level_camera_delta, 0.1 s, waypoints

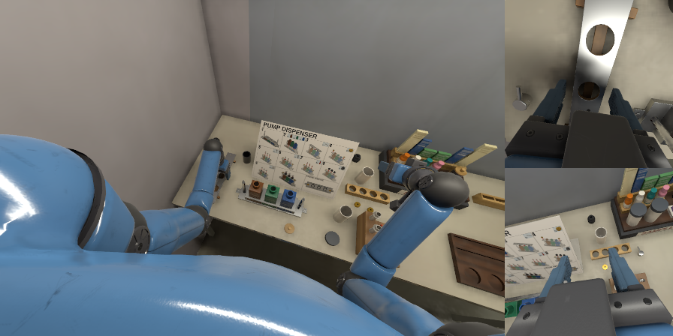R 454 531 323, 24 71 66, 94 0 -34, 61. L -160 857 488, 1 100 0, 95 -1 -31, 70. Base. Head 18 58. Camera 1688, 0 85 52, 100 0 0

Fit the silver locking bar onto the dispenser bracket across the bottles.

R500500500 L500505500501500501473 B500500500
